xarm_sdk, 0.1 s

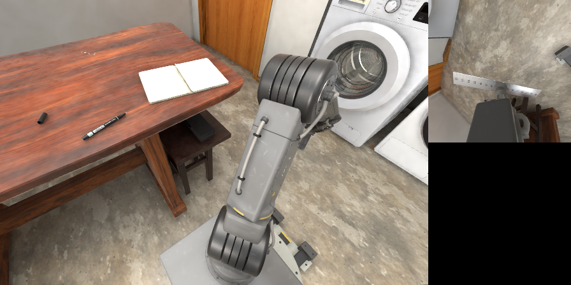R 218 -517 487, 22 -41 -88, -74 53 -43, 0. Base. Head -35 50. Camera 3 108 1062, 53 -37 -77, -57 -82 0
arm.set_servo_cartesian([217.7, -517.4, 486.7, -154.2, -10.8, -130.7])
arm.set_gripper_position(0)
base.move(0.0, 0.0, 0.0)
head.move(-35.0, 50.0)

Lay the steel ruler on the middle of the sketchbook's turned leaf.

arm.set_servo_cartesian([225.8, -517.5, 550.4, -154.3, -17.6, -127.1])
base.move(0.0, -0.2, 0.0)
